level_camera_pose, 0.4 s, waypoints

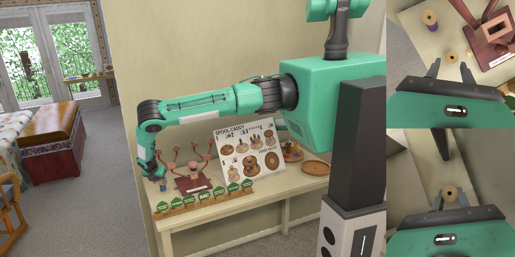R 265 815 1537, -57 82 -8, -14 -1 99, 33. L -242 781 1217, 14 90 42, 95 0 -31, 51. Base. Camera 849, -3 38 92, 100 9 0
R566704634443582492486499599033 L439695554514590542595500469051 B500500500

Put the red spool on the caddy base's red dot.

R569702635443582493487499599023 L440695554514590542595499470051
